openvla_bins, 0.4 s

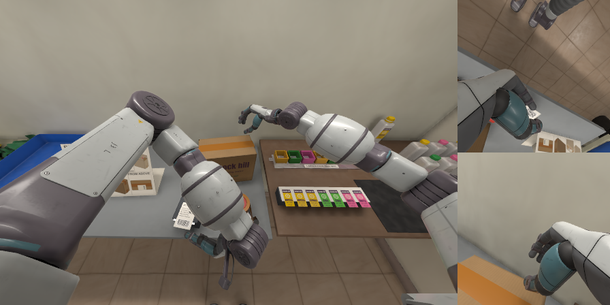R 81 -135 774, -52 48 71, -27 -88 40, 40, tips 22 27 153, 34 88 154, 9 88 154. L -136 314 560, -93 -13 35, -17 -68 -71, 11, tips 22 -36 153, 24 -80 154, 8 -54 93. Base. Head 0 46. Camera 1534, 0 -70 -72

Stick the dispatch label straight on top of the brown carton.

128 128 128 128 128 128 87 128 128 128 128 128 128 128 128 128 125 129 150 122 128 148 23 128 128 128 128 128 128 128 128 128 128 128 128 128 128
